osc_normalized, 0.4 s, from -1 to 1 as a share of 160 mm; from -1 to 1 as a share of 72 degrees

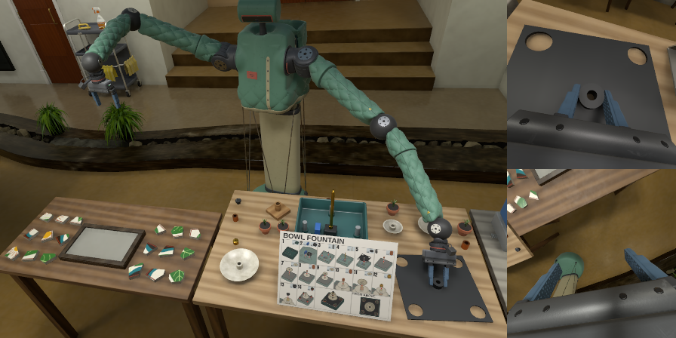R 701 -575 543, 0 0 -100, 0 -100 0, 110. L 859 978 23, 70 12 -71, 17 -99 0, 39. Base. Camera 1816 702 1263, -71 -34 -62, -37 92 -9

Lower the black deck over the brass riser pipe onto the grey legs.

[-0.004, 0.002, 0.003, 0.000, 0.000, 0.000, -1.00, -0.246, -0.049, 0.441, -0.004, -0.001, -0.089, 0.43, 0.000, 0.000, 0.000]
